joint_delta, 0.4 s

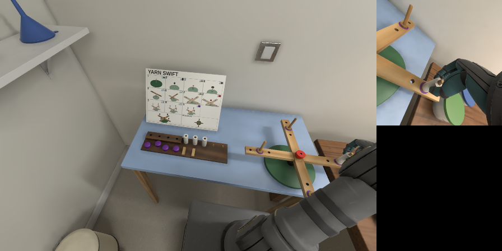R joints 49 33 -10 83 43 44 -69, 416 -404 145, -2 -1 -100, 97 -25 -2, 18, tips 13 22 104, 18 53 105, 3 53 106. Torso joints 514. Base. Camera 16 171 682, 64 11 -76, 17 -99 0

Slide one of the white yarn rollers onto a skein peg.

R489477487482477533536509t500495500i500505500m500506500 B500500500
